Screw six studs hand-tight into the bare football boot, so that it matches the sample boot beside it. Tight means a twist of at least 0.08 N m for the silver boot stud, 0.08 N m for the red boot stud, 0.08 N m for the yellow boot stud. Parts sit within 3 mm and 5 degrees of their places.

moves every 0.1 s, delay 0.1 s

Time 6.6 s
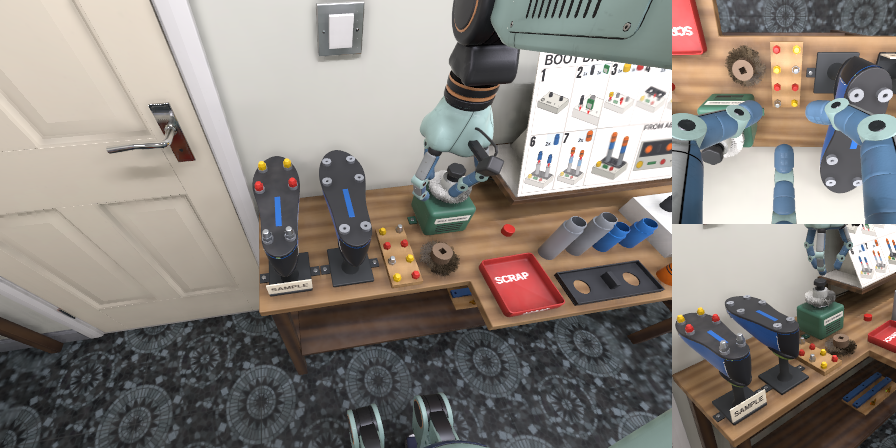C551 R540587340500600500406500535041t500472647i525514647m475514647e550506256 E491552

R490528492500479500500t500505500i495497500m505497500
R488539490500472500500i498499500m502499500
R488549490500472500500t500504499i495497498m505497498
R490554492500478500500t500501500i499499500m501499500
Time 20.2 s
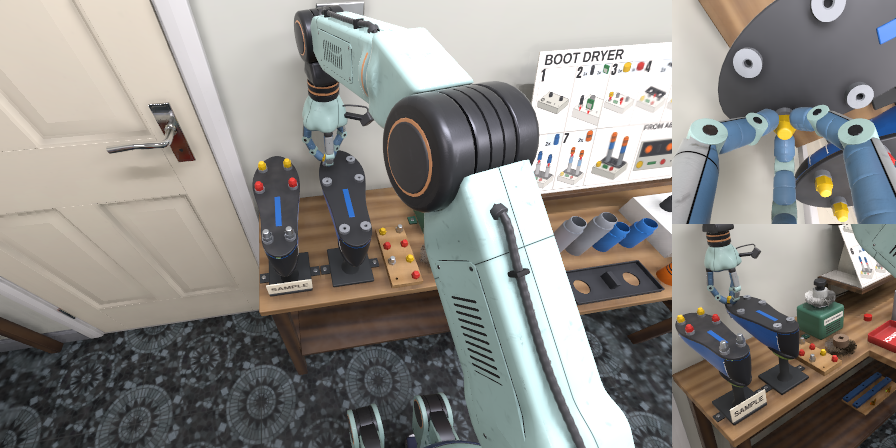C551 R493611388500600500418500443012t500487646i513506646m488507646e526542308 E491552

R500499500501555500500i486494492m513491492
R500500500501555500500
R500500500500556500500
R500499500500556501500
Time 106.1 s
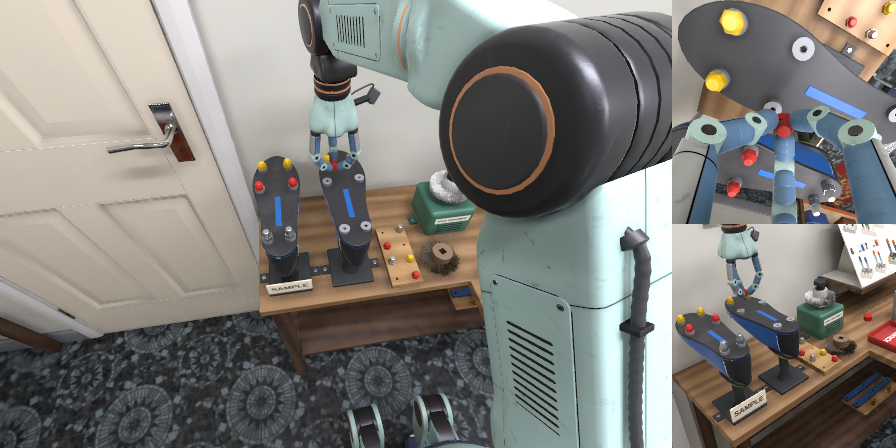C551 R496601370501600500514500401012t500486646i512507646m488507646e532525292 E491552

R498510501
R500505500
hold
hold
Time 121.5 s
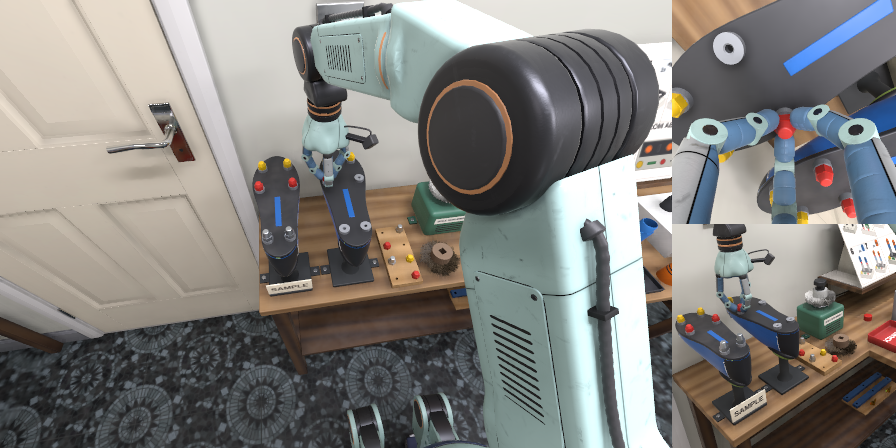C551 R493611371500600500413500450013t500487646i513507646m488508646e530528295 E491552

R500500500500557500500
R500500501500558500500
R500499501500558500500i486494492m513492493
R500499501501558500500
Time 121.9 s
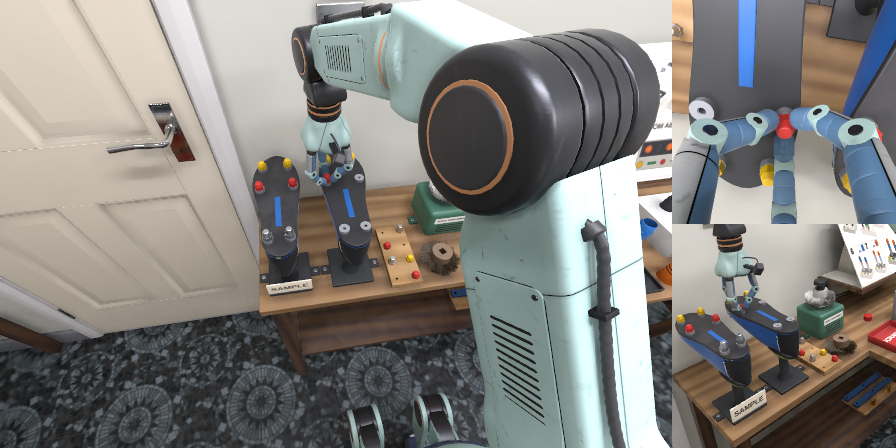C551 R493611371500600500405500533012t500487646i513507646m488507646e530528295 E491552

R500500501501558500500
R500500501501558501500
R500499501501557501500
R500499501500558500500
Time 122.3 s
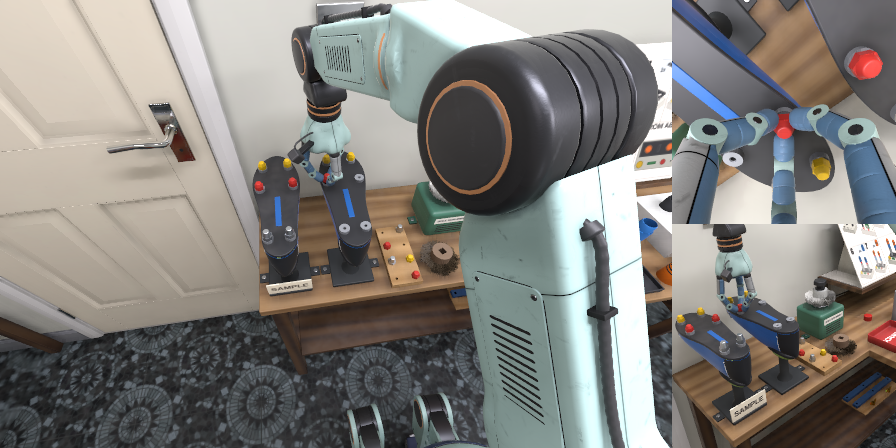C551 R493611371500600500464500593012t500486646i513506646m488507646e530528295 E491552

R500500501500557500500
R500500501501558500500
R500499501501558500500
R500499501501557500500
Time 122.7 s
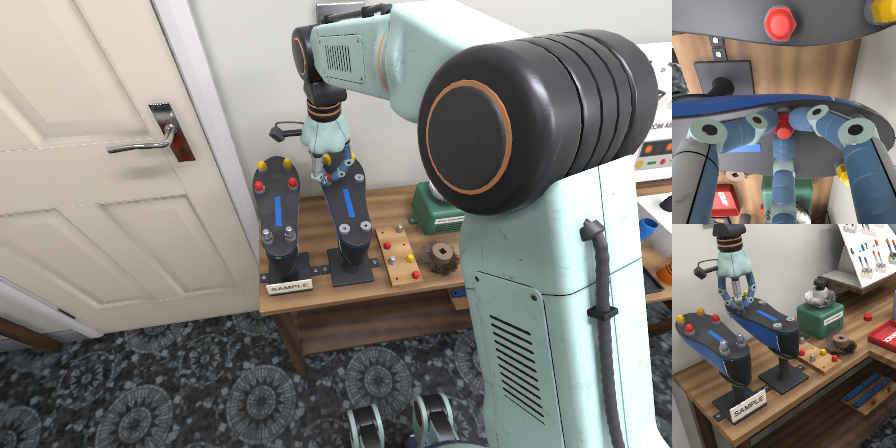C551 R493611371500600500548500588012t500486646i513506646m488506646e530528295 E491552

R500500501501558500500
R501500501501558500500
R501500501500558501500
R501499501500557500500
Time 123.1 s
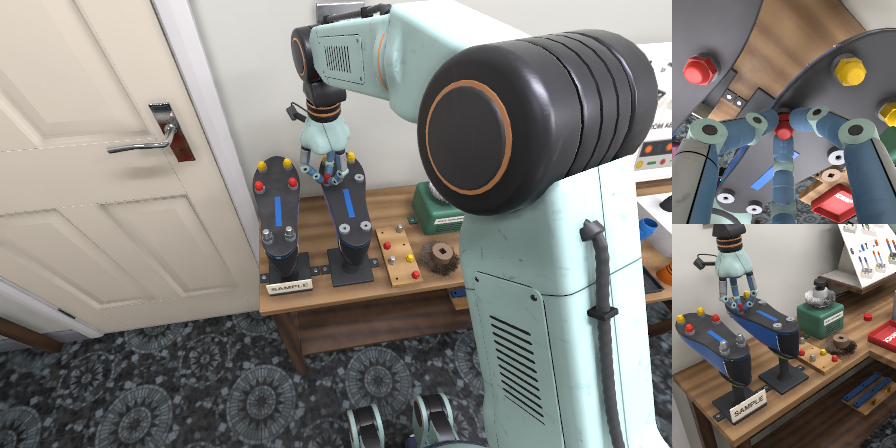C551 R493611371500600500598500520012t500486646i512506646m488506647e530528295 E491552

R501499501501558500500
R500500501501554500500
R501500501501535500500
hold
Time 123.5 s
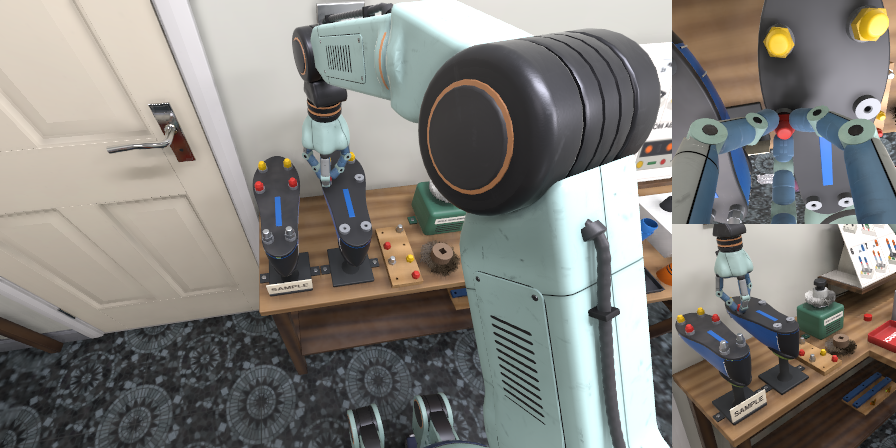C551 R493611371500600500581500441012t500487646i512507646m488507647e530528295 E491552

hold
hold
Rt500505498i493497497m507496497
R501499500500497500500t500501500i500499500m501500500
R501499500500493500500t500498500i502501500m498501500
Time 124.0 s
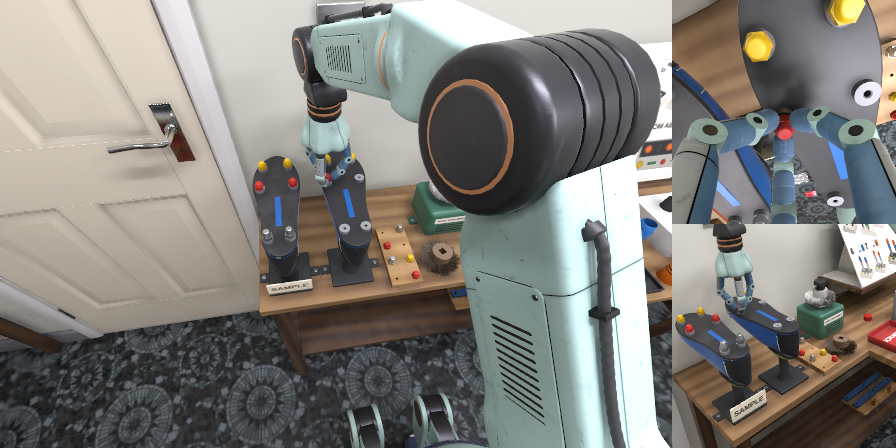C551 R493611371500600500574500432012t500487646i512507646m487507647e530528295 E491552

R501500500500487500500t500496500i504502500m497502500
R500500500500470499500
R500500500499452499500i502501500
R500501500499444500500t500499500m498501500
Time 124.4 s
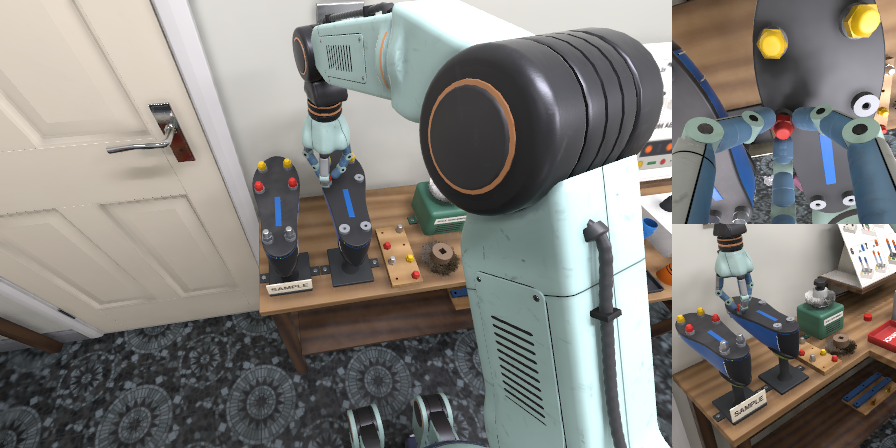C551 R493611371500600500588500452019t500483646i515509646m484508647e530528295 E491552

R500500500500443500500t500499500i500501500
R500500500500443500500
R500500500499442500500t500499500i501501500
R500500500499443500500
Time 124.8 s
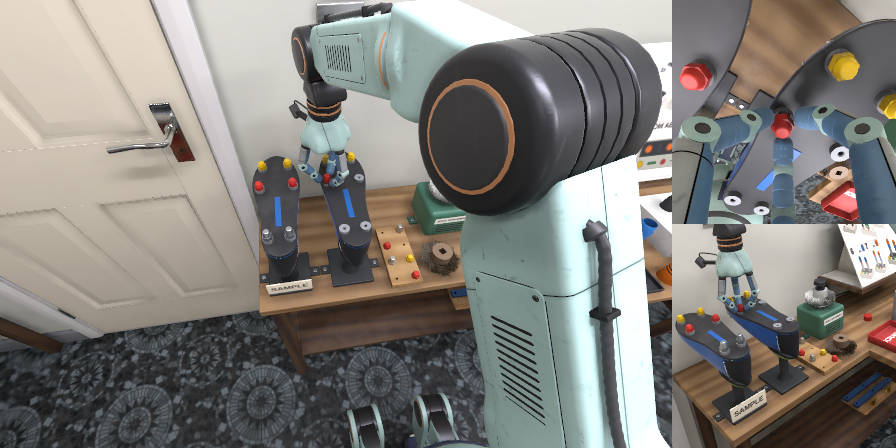C551 R493611371500600500594500534022t500481646i516509646m483509647e530528295 E491552

R500500500500443500500t500499500
R500500500500443500500m500501499
R500500500499443500500
R500500500499442500500
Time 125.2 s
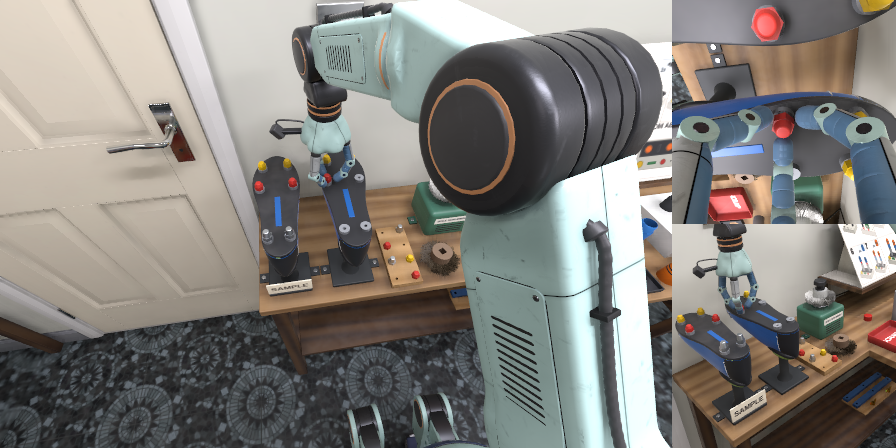C551 R493611371500600500537500593023t500481646i517510646m482509647e530528295 E491552

R500500500500442500500
R500500500500443500500
R500500500499443499500
R500500500499443499500
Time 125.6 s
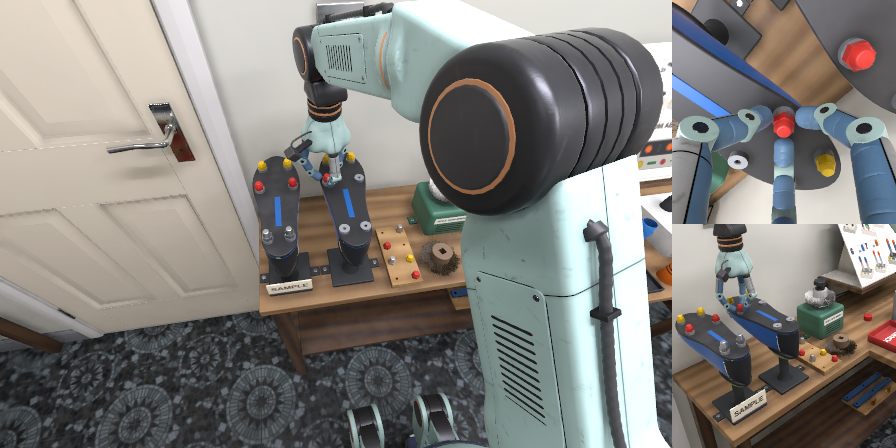C551 R493611371500600500453500588024t500480646i517510646m482510646e530528295 E491552

R500500500500442500500
R500500500500443500500
R500500500500443500500
R500500500499444500500
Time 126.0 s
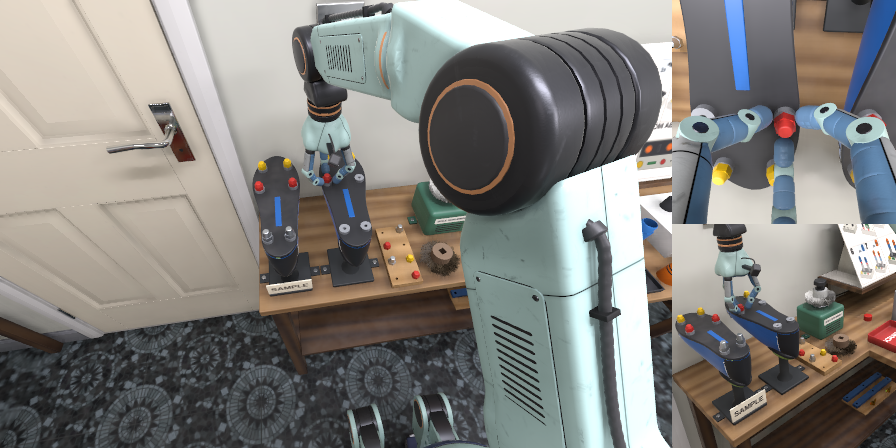C551 R493611371500600500402500522024t500480646i517510646m482510646e530528295 E491552

R500500500499443500500
R500500500500443500500
R500500500500442500500
R500500500500443500500
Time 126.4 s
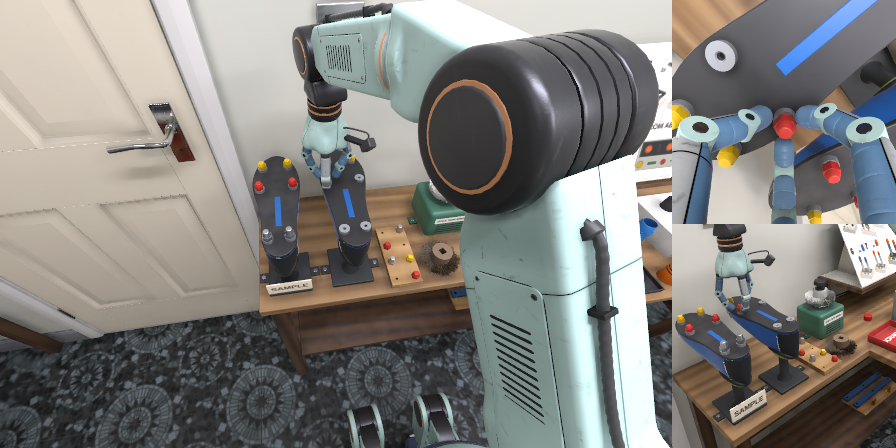C551 R493611371500600500419500441024t500480646i517510646m482510646e530528295 E491552

R500500500500447500500
R500500500500467500500
R500500500500487500500
hold
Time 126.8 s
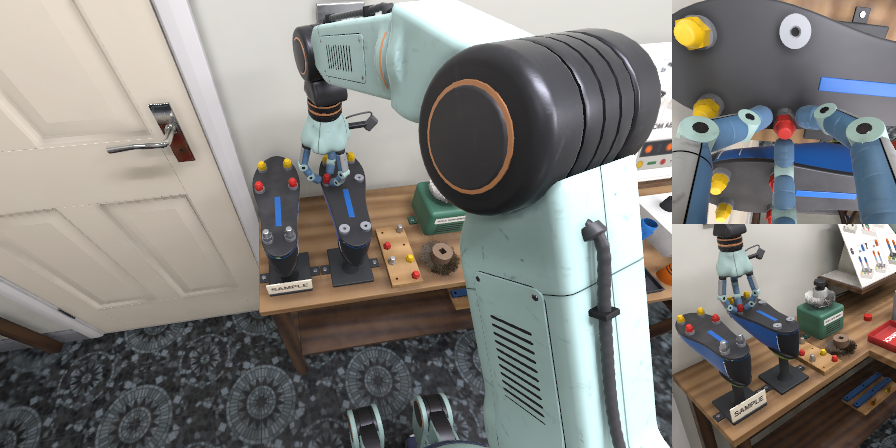C551 R493611371500600500477500403024t500480646i517510646m482510646e530528295 E491552

hold
R500500500500501500500t500505500i497498500m504498500
hold
R500500500500501500500i497498500
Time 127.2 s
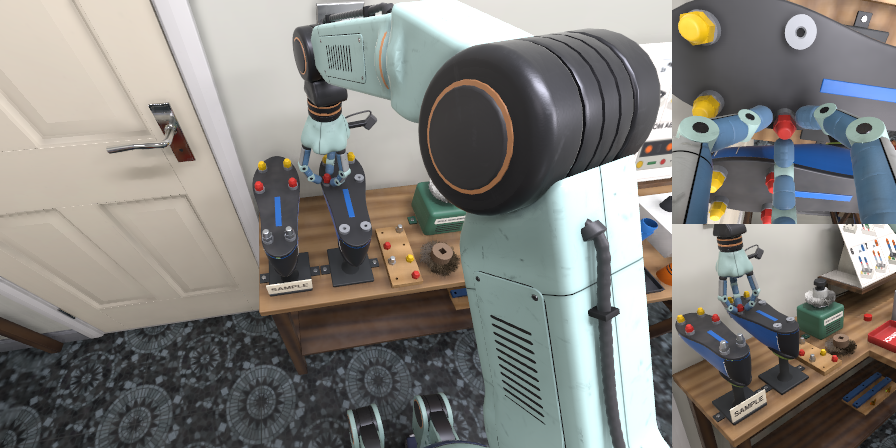C551 R493611371500600500479500402023t500481646i517510646m483510646e530528295 E491552

Rt500505500i496498500m504498500
R500500500500502500500t500505500m504498500
R500500500500508500500t500499500i499499500m499500500
R500500500500527500500t500503497i495497497m505497497
